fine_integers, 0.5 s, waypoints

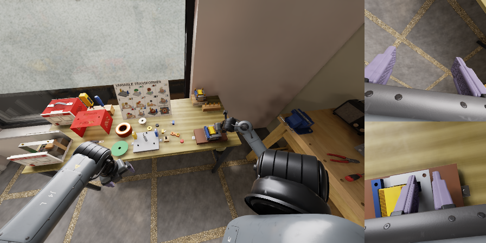R 258 -655 931, 36 -43 -83, -77 -64 0, 26. L 533 -39 1030, 1 -1 -100, -33 -94 1, 94. Base. Head -58 52. Camera 200 -64 1671, 33 -52 -79, -85 -53 0
25775,-65498,93108,25183,-11861,7728,2639,53305,-3917,103045,30875,-5224,113,9400,0,0,0,-10138,9068

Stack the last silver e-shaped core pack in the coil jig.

25631,-65481,94496,25207,-11877,7706,2037,53301,-3915,103048,30874,-5222,111,9400,-7,-6,4,-10132,9068
